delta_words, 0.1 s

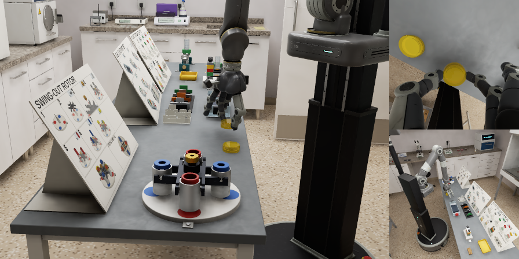R 126 459 1383, -1 100 0, -45 0 89, 47, tips 0 -35 175, 30 107 170, 0 35 178, -30 108 170. Base. Camera 519, 1 34 94, 100 -2 0

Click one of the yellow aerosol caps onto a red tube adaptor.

R left 14 up 45 near 41 ccw 3 close 15t500533488i500492505m500452478r500501499
